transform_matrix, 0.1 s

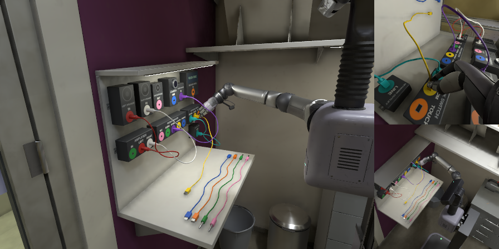R 606 -399 224, 74 -12 -67, 10 99 -7, 0, tips 14 30 104, 14 42 105, 5 38 53, -8 35 47. Base. Camera 163 663 534, 42 -86 -30, -90 -43 -4
matrix: -0.670 0.098 0.735 0.606 0.016 0.993 -0.117 -0.399 -0.742 -0.066 -0.667 0.224; gripper: 0.000; thumb: 0.014 0.030 0.104; index: 0.014 0.042 0.105; middle: 0.005 0.038 0.053; ring: -0.008 0.035 0.047
base: 0.000 0.000 0.000

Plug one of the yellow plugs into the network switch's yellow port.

matrix: -0.660 0.104 0.744 0.604 0.019 0.992 -0.122 -0.398 -0.751 -0.066 -0.657 0.221; thumb: 0.015 0.052 0.096; index: 0.018 0.021 0.095; ring: -0.008 0.036 0.046
